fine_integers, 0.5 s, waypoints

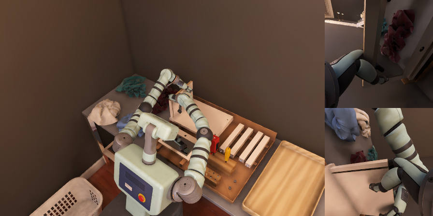R 625 256 204, 48 26 -84, -13 97 22, 34, tips 12 16 105, 18 63 105, 3 63 105. L 776 259 193, 57 -5 -82, 3 100 -4, 34, tips 13 -16 104, 18 -62 105, 3 -63 105. Base. Camera -332 -604 1373, 50 52 -69, 65 -75 -9
62499,25623,20397,-990,25966,3353,3402,1218,1612,10465,1770,6281,10547,310,6266,10529,77590,25879,19292,228,25351,-677,3410,1275,-1574,10443,1791,-6238,10527,346,-6250,10510,0,0,0

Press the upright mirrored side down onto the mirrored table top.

60573,24393,23561,-861,26026,3343,3414,1231,1571,10449,1778,6290,10558,244,6298,10519,76533,26075,20550,258,25318,-693,3427,1292,-1564,10444,1795,-6243,10525,303,-6258,10516,6,-6,-1
